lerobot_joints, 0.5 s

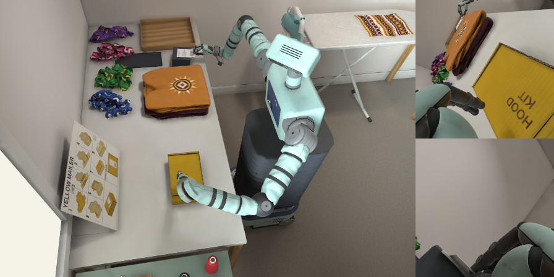R joints 36 95 -108 81 76 101 -19, 369 -657 83, 86 -15 -50, 49 -9 87, 0, tips 12 33 103, 17 41 105, 2 43 105. L joints 51 54 -21 79 126 -101 -42, 559 275 137, 21 -3 -98, 2 100 -3, 81, tips 13 11 103, 17 -88 104, 4 -90 105. Torso joints 231. Base. Camera 600 910 1368, -13 -58 -81, -99 16 4
{"right_j1.pos": 36.2, "right_j2.pos": 95.2, "right_j3.pos": -107.8, "right_j4.pos": 80.7, "right_j5.pos": 76.4, "right_j6.pos": 101.4, "right_j7.pos": -19.3, "right_grip.pos": 0, "right_thumb_x.pos": 12.3, "right_thumb_y.pos": 32.9, "right_thumb_z.pos": 103.4, "right_index_x.pos": 17.2, "right_index_y.pos": 41.1, "right_index_z.pos": 104.9, "right_middle_x.pos": 2.0, "right_middle_y.pos": 43.0, "right_middle_z.pos": 105.1, "left_j1.pos": 50.7, "left_j2.pos": 53.7, "left_j3.pos": -20.8, "left_j4.pos": 79.4, "left_j5.pos": 125.8, "left_j6.pos": -100.7, "left_j7.pos": -41.9, "left_grip.pos": 100, "left_thumb_x.pos": 13.0, "left_thumb_y.pos": 10.8, "left_thumb_z.pos": 103.1, "left_index_x.pos": 17.4, "left_index_y.pos": -88.3, "left_index_z.pos": 104.5, "left_middle_x.pos": 3.6, "left_middle_y.pos": -89.7, "left_middle_z.pos": 105.1, "t1.pos": 230.8, "forward.pos": 0.0, "left.pos": 0.0, "turn_left.pos": 0.0}

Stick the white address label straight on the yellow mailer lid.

{"right_j1.pos": 38.0, "right_j2.pos": 103.4, "right_j3.pos": -106.8, "right_j4.pos": 88.4, "right_j5.pos": 75.7, "right_j6.pos": 97.5, "right_j7.pos": -17.9, "right_grip.pos": 0, "right_thumb_x.pos": 16.0, "right_thumb_y.pos": 57.6, "right_thumb_z.pos": 90.5, "right_index_x.pos": 15.9, "right_index_y.pos": 22.4, "right_index_z.pos": 94.3, "right_middle_x.pos": 4.4, "right_middle_y.pos": 32.2, "right_middle_z.pos": 98.7, "left_j1.pos": 50.6, "left_j2.pos": 53.8, "left_j3.pos": -20.7, "left_j4.pos": 79.7, "left_j5.pos": 125.9, "left_j6.pos": -100.6, "left_j7.pos": -41.8, "left_grip.pos": 72, "left_thumb_x.pos": 13.0, "left_thumb_y.pos": -6.4, "left_thumb_z.pos": 104.7, "left_index_x.pos": 17.3, "left_index_y.pos": -75.5, "left_index_z.pos": 105.1, "left_middle_x.pos": 3.6, "left_middle_y.pos": -76.5, "left_middle_z.pos": 105.1, "t1.pos": 230.7, "forward.pos": 0.0, "left.pos": 0.0, "turn_left.pos": 0.0}
